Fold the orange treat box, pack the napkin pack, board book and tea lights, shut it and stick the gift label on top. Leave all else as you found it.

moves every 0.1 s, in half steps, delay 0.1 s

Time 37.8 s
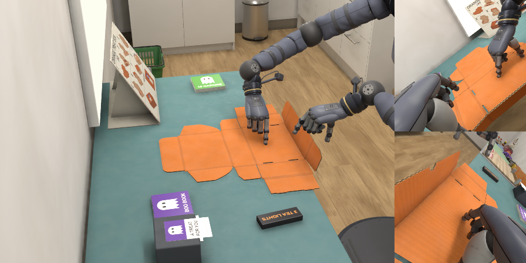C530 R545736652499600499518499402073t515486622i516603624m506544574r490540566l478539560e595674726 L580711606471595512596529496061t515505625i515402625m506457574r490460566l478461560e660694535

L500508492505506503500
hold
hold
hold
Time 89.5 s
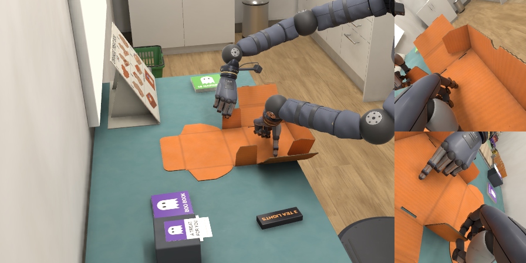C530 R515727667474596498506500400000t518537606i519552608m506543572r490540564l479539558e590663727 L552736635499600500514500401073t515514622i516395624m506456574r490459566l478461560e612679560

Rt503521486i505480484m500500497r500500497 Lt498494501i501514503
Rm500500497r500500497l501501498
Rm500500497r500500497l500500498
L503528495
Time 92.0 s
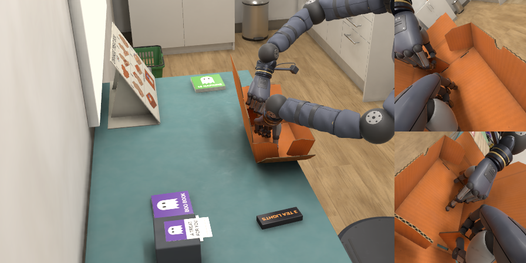C530 R543726667474596503490500400000t518538606i519552608m507545563r490542556l478542551e603661750 L552736635499600500513500401071t514512622i512397624m506456574r490459566l478461560e612679560

R498512501 L512428486499490498500t502467502i504530503m501500497r500500497e500468458
L516404476500472500500t502465498i503531499m500500497r500500497l501500497
L521404464499458498500t501477497i502520497m500500497r500500497
L523408459499454498500t499524499i499476498m500500502r500500502l500500502
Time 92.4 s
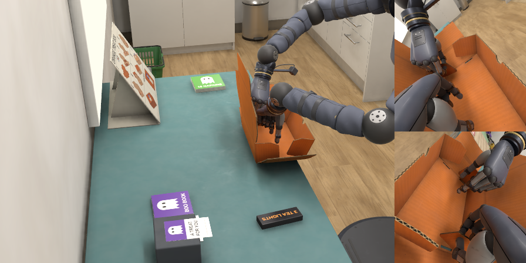C530 R542728667474597502491500400000t518538606i519552608m507545563r490542556l478542551e603661750 L554722632500600499523499403021t516478626i516429628m506456572r490459564l479460557e613674551

L525420451504454499500i498468499m500500502r500500502l500500502
L517456459506468498500m500500503
Rt502520487i505479482r500501500 L507488481m500500502r500500501l500500501
L499502498499498498500
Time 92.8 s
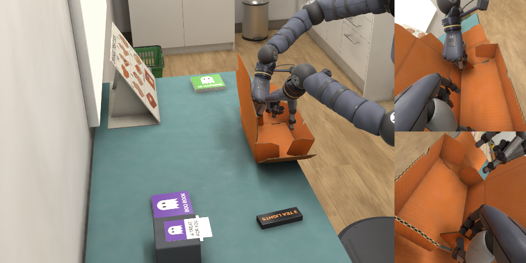C530 R542728667474596503491500400000t518538606i519552608m507545563r490542556l478542551e603661750 L559706622500600501552501414053t515499625i515406626m506456573r490460565l479460558e619669538

L499502502
hold
hold
R499500498500500500500
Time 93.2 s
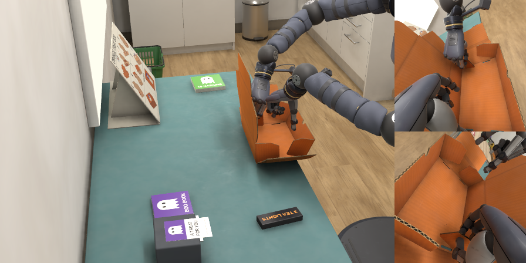C530 R542728667474597502491500400000t518538606i519552608m507545563r490543556l478542551e603661750 L560706622501600501553501415057t515502625i515404625m506456574r490460566l479461559e619669538

hold
hold
R502504501 L500500500
hold
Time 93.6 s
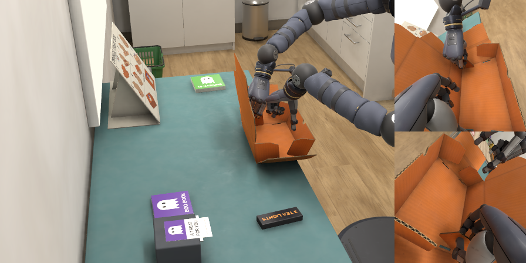C530 R542727667474596502491500400000t518538606i519552608m507545563r490543556l478542551e603661750 L559706622501600501552501415057t515502625i515404625m506456574r490460566l479461559e619669538

L501498496502498499500
R506508500 L511488476506486500500
R509512501 L523478453512474498500
R506512500501500498500 L532470432515464495500
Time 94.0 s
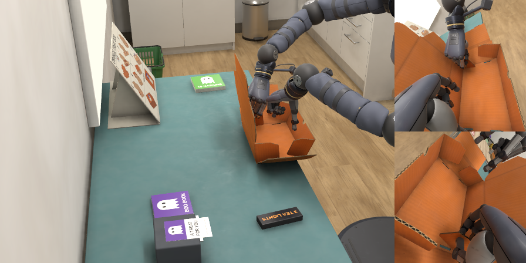C530 R542727667474596502491500400000t518538606i519552608m507545563r490543556l478542551e603661750 L560705620501600503556502417057t515502625i515404625m506456574r490460566l479461559e621669536

L532466421515458495500
L530470420517456495500
R502506501 L529478424517456495500
L528494429520454498500
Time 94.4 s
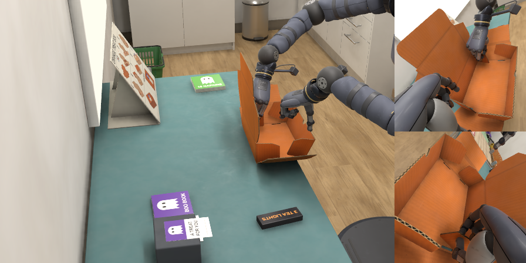C530 R543728667474597502490500400000t518538606i519552608m507545563r490543556l478542551e603662750 L567698604501599516578509439057t515502625i515404625m506456574r490460566l479461559e638665522

Ri506479481 L530508432523452501500
L528518433524452503500
L525522438524452503500
L521522446521456502500
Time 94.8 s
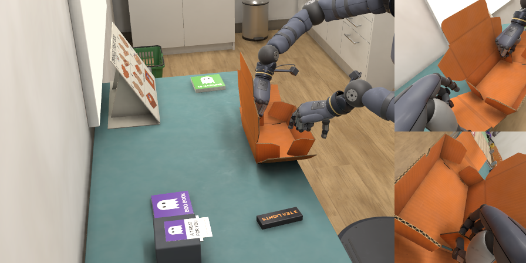C530 R543728667474597502490500400000t518538606i519552608m507545563r490543556l478542551e603661750 L573699589492595531595517473057t515502625i515404625m506456574r490460566l479461559e659658512

L518518455518462503500
L512514469513472502500
L507508481508484500500
L501504491504492499500
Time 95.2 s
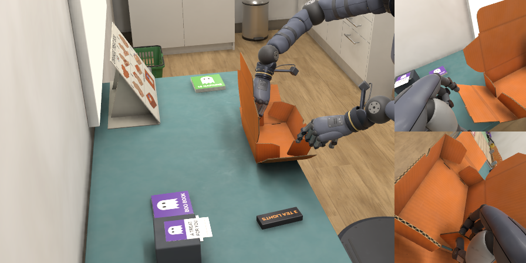C530 R543728667474597502490500400000t518538606i519552608m507545563r490543556l478542551e603661750 L577702580480589540598521503057t515502625i515404625m506456574r490460566l479461559e671652509

hold
hold
hold
L500500500
L499506498
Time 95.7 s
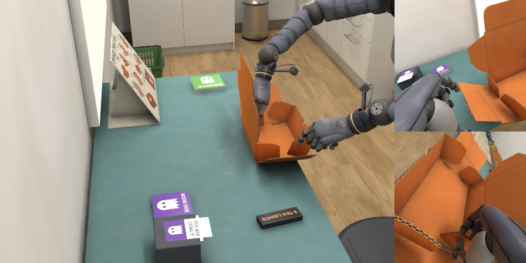C530 R543728667474597502490500400000t518538606i519552608m507545563r490543556l478542551e603661750 L577703579479589541598521506057t515502625i515404625m506456574r490460566l479461559e672651508

Rt502519488i506479480 L501532489
L503560482
L502572480
L498568488
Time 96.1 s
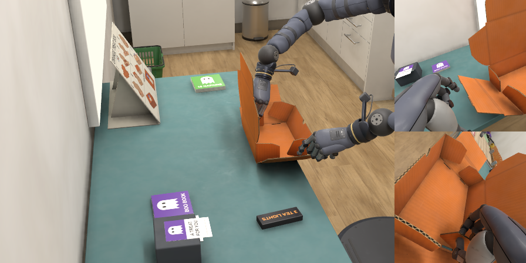C530 R543728667474597502490500400000t518538606i519552608m507545563r490543556l478542551e603661750 L578711576479589541598520506057t515502625i515404625m506456574r490460566l479461559e673653509

L495552518
L492528550e484558522
L492482569e474544518
L491442574e467532514
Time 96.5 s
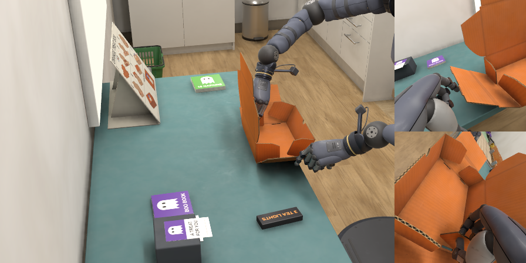C530 R543728667474597503490500400000t518538606i519552608m507545563r490543556l478542551e603661750 L577720582479589541598520506057t515502625i515404625m506456574r490460566l479461559e671664512

L492444571
L491462567
L491478566
L492488563
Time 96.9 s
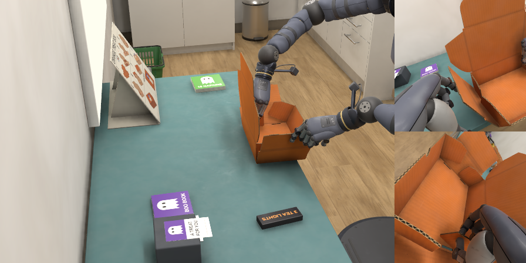C530 R543728667474597502490500400000t518538606i519552608m507545563r490543556l478542551e603662750 L575710597479589541598521506057t515502625i515404625m506456574r490460566l479461559e664672517

R504512501 L492494557
R504518501 L492498550
R504522501 L495502539
R501524502 L496506526i501500501
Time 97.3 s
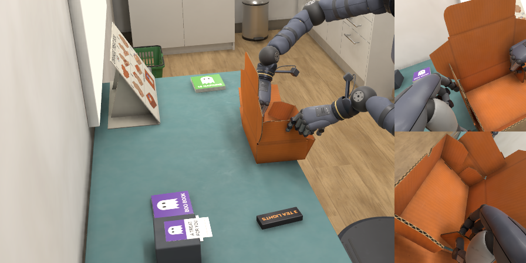C530 R544729667474597502490500400000t518538606i519552608m507545563r490543556l478542551e603662750 L574708609478589541598521506057t515502625i514404625m506456574r490460566l479461559e656683526

L496506514
R501522504t502521486i505480484
Li501502500
hold
L499504504498498501500
